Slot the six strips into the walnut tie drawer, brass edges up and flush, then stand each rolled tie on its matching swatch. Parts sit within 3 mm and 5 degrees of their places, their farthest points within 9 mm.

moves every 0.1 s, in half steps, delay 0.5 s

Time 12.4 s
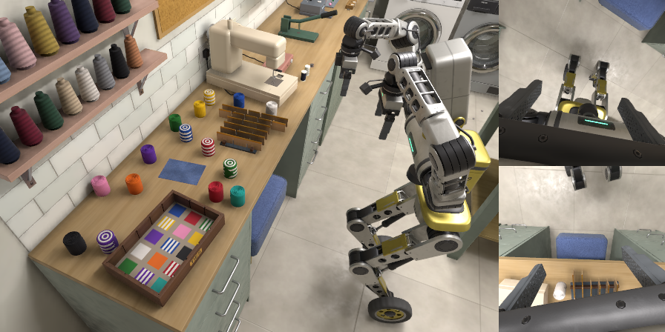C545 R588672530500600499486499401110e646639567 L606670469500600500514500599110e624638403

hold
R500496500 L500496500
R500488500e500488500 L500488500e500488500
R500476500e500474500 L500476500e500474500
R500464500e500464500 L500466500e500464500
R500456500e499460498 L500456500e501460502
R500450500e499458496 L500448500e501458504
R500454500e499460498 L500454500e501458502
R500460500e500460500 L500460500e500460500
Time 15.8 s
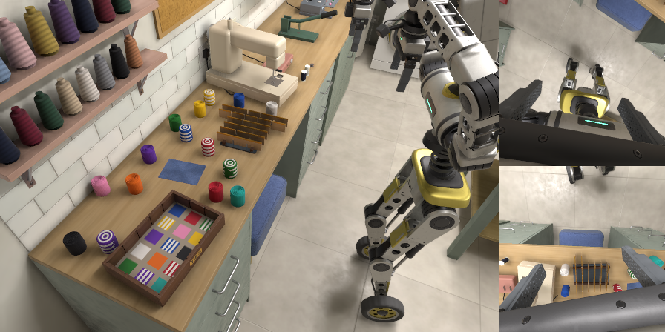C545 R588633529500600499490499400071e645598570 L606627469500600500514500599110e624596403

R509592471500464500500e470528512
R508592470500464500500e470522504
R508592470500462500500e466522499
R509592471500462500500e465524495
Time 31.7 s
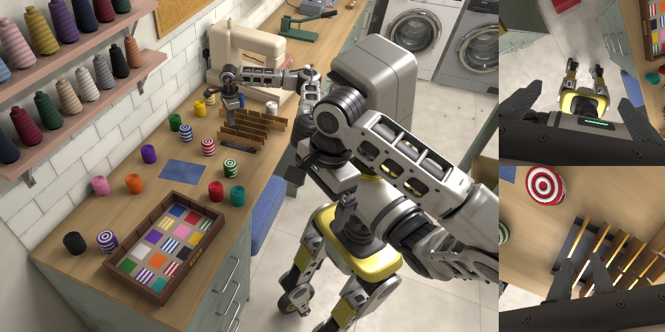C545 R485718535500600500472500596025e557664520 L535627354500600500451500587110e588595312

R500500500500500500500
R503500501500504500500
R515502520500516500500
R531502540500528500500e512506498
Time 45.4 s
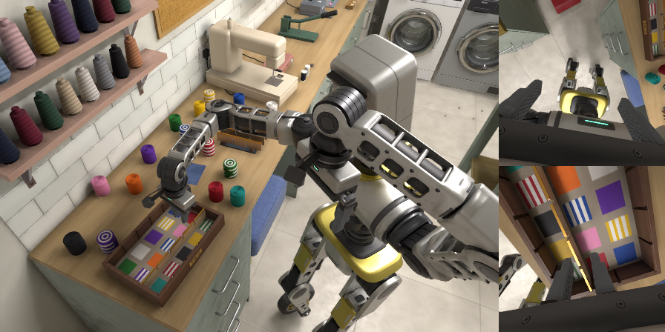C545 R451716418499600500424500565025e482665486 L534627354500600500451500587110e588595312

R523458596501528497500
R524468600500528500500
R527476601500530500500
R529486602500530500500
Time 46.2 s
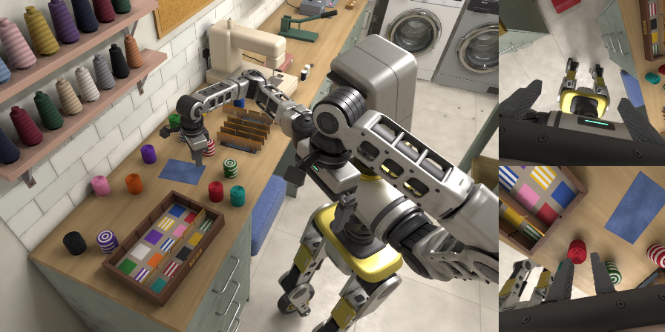C545 R462696463500600500460500592025e512656514 L534627354500600500451500587110e588595312

R534534596500528500500
R533538594502528499500e570498505
R533540594502528499500e560506502
R531542595500528500500
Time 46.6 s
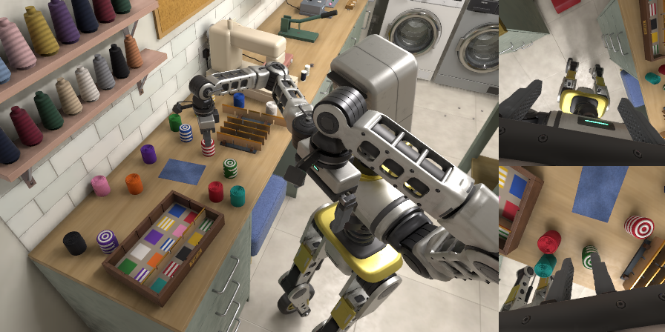C545 R468697483500600500479500598025e531655520 L534627354500600500451500587110e588596312

R533542594500528500500
R532542592502526499500
R532540591503526501500
R528536581501524502500e518508498
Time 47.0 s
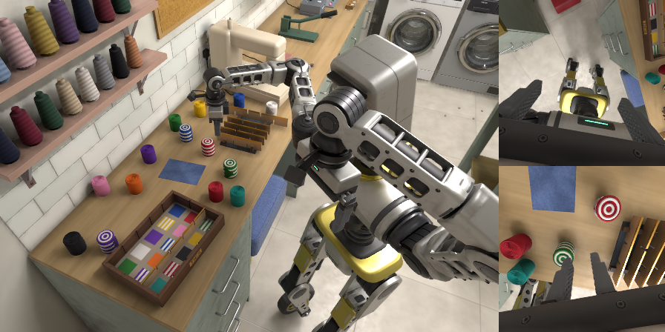C545 R476706507500600500503500600025e546654521 L534627354500600500451500587110e588595312

R523532566500520500500e510512499
R515530542500512500500e504512501 Le500500500
R507526521502506499500e498506501
R503516508e496504501
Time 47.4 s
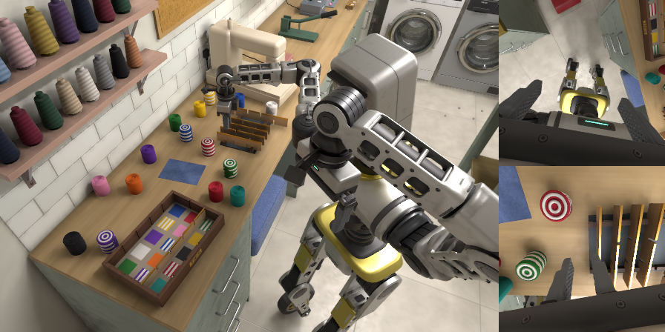C545 R483715527500600500524500597025e555654521 L534627354500600500451500587110e588595312

hold
R497500499
hold
hold
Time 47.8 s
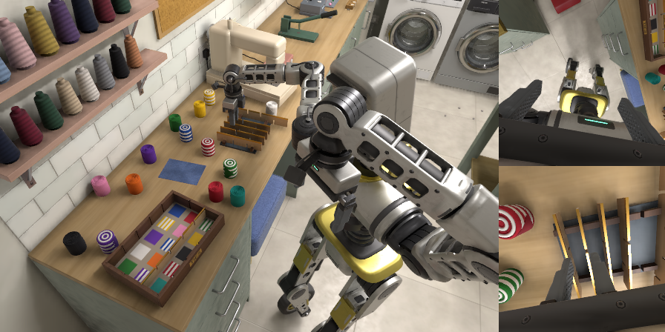C545 R487722537500600500534500594025e556656521 L534627354500600500451500587110e588596312

R500500500
R506504498
R517512494
R530522489
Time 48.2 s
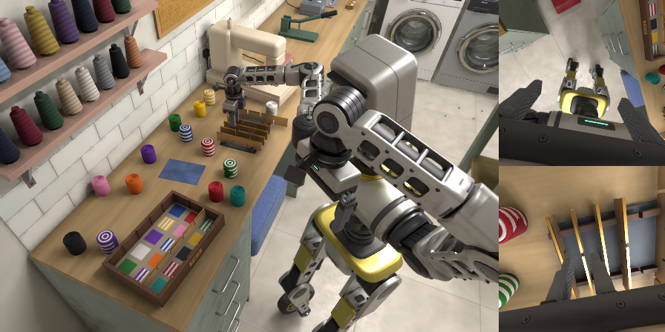C545 R487722537500600500534500594025e556656521 L534627354500600500451500587110e588595312

R542532487
R538540487
R523548492
R509548497e501518502
R502538499
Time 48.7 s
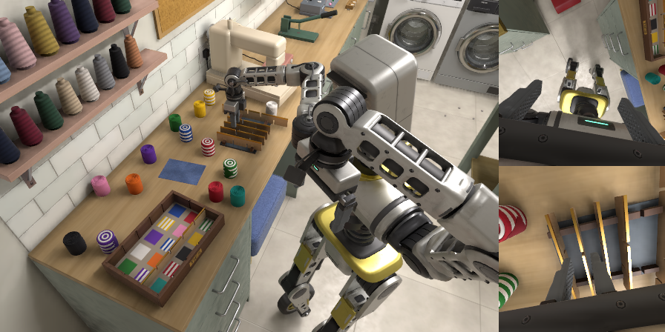C545 R489724536500600500534500594025e559656520 L534627354500600500451500587110e588595312

R500522500
R500508500
hold
hold
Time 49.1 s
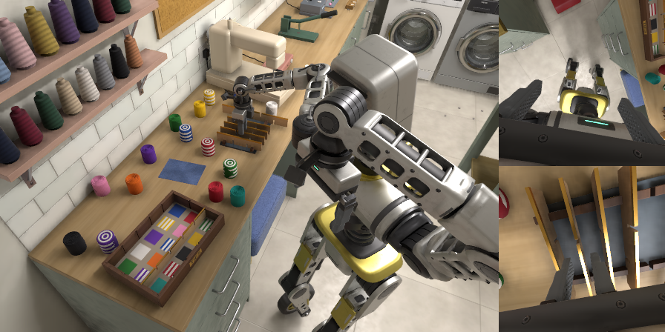C545 R496735534500600500534500594025e563659519 L534627354500600500451500587110e588596312

R500500500500500500474
hold
hold
hold
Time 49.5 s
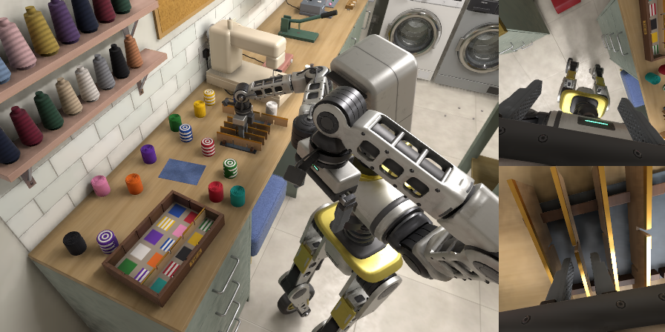C545 R496738534500600500534500594025e563660519 L534627354500600500451500587110e588596312

hold
hold
R500484500
R500464500
R495444498
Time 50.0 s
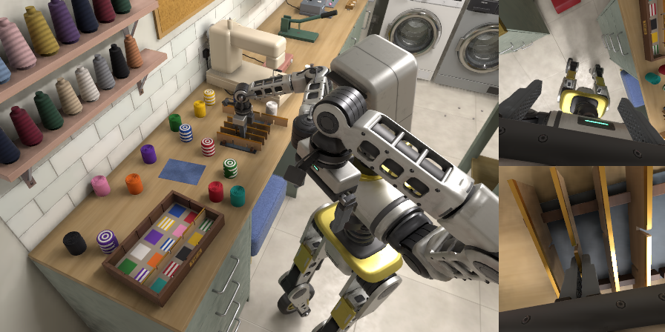C545 R496738534500600500534500594003e563660519 L534627354500600500451500587110e588596312

R486434490e504484499
R457450473500502500500e472492505
R427474454e443498512
R410490443500502500500e422506513
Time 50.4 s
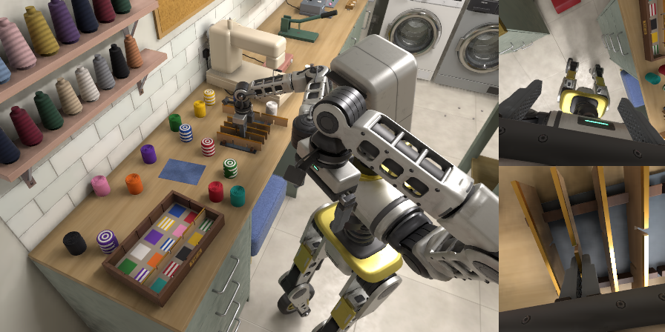C545 R496732534500600500534500594003e563658519 L534627354500600500451500587110e588596312

R405494442500504500500e416506508
R407496441e410504502
R407496441500502500500e408506496
R405496442501502502500e409506489
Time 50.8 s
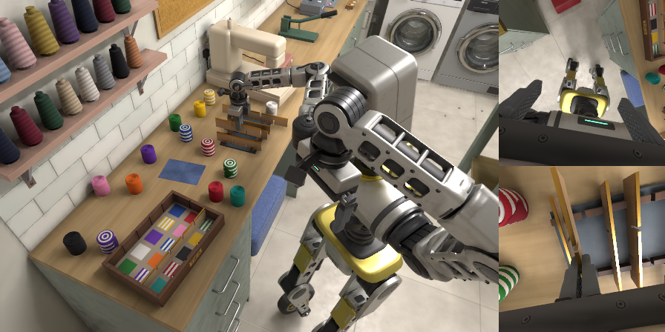C545 R487724528500600500535500594003e557656520 L535627354500600500451500587110e588596312

R406496444501502502500e405506483
R408498443500504500500e407508476
R407496441e406508467
R409496439
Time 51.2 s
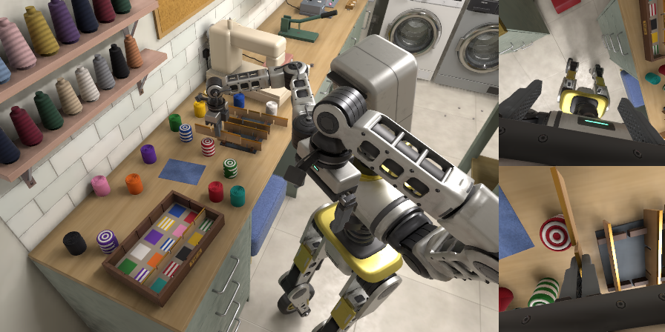C545 R467722516501600500537500593003e537657521 L534627354500600500451500587110e588596312

R410494436501502502500
R417496432501504502500
R424496423
R438496414500502500500
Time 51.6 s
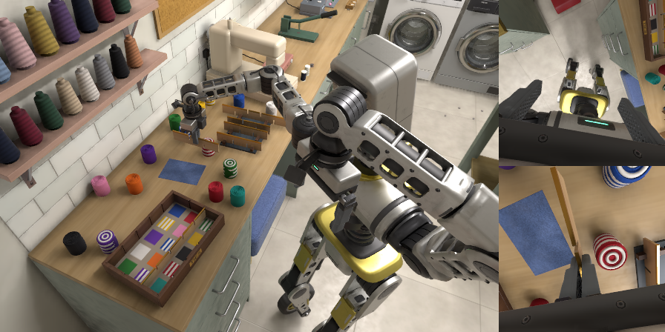C545 R446722503501600500539500592003e516659516 L534627354500600500451500587110e588596312

R450498405500504500500
R462498399
R476498394501502502500
R492498393499502503500e466496459
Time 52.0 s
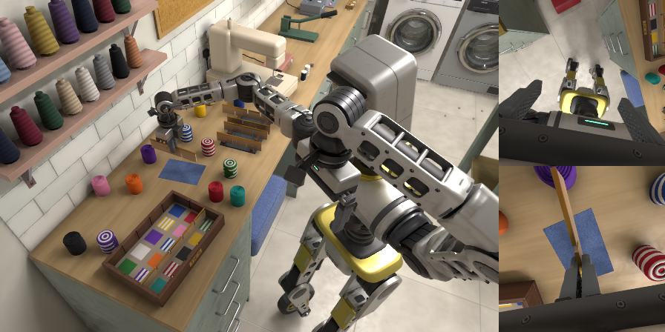C545 R426721486500600500541500591003e497660504 L534627354500600500451500587110e588596312

R505500392498502501500e472494461
R511500392500504500500
R513500392
R513498392500502500500
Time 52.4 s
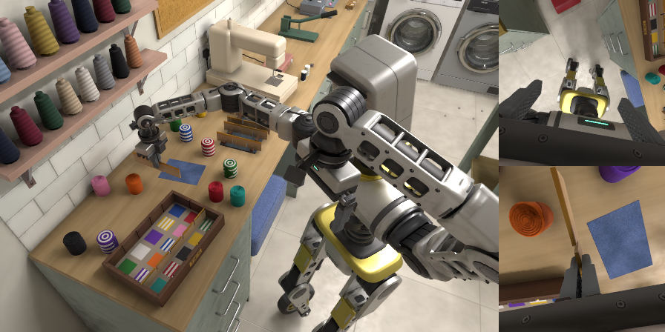C545 R419720463500600500543500590003e486661492 L534627354500600500451500587110e588596312

R515500391498502501500
R515500391498502501500
R515500391500502500500
R513500392500502500500
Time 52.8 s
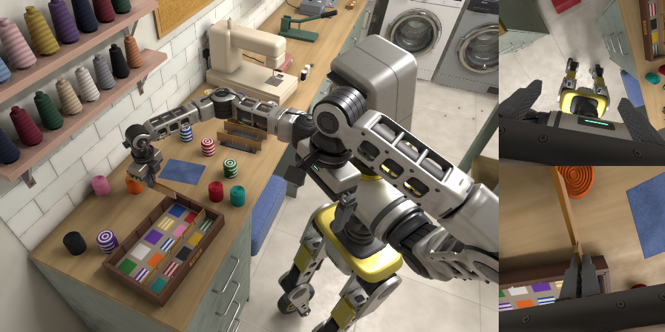C545 R420720442500600500545500589003e480661483 L534627354500600500451500587110e588596312

R514500394500504500500
R515500393
R514500395498502501500
R513500404
